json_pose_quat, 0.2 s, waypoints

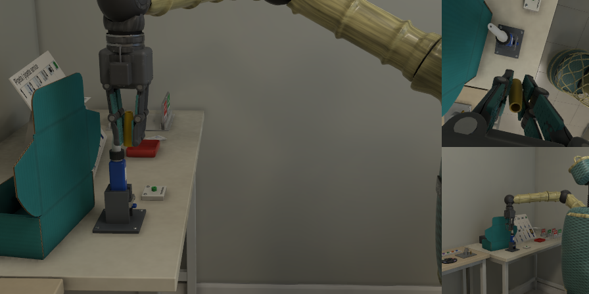R 742 38 212, 1 -1 -100, -100 -7 -1, 18. Camera 436 925 485, 15 -94 -31, -99 -16 1
{"arm": {"position": [0.742, 0.038, 0.212], "rotation": [0.001, 0.730, -0.683, 0.005], "gripper": 0.018}}

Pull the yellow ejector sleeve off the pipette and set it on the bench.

{"arm": {"position": [0.731, 0.053, 0.164], "rotation": [0.001, 0.736, -0.677, 0.000], "gripper": 0.000}}
